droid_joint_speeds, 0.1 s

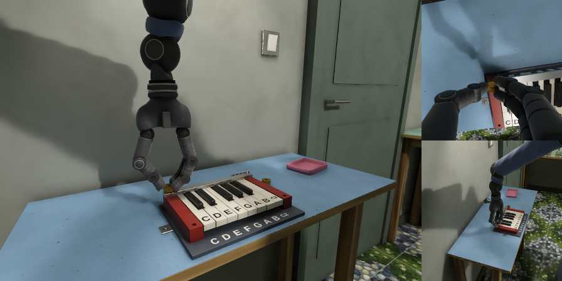R joints 114 8 120 109 52 12 -22, 548 -695 869, 0 1 -100, -100 5 0, 10, tips 0 -18 175, 15 14 177, -15 15 178. Torso joints 666. Base. Camera 608 -241 1047, -33 -92 -20, -94 34 -1

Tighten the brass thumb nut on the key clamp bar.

[0.22, 0.12, 0.20, 0.01, -0.32, 0.14, 1.79, 1.00, 0.000, -0.010, 0.004, 0.000, 0.011, 0.001, 0.000, 0.000, 0.000, -0.009, 0.000, 0.000, 0.00]
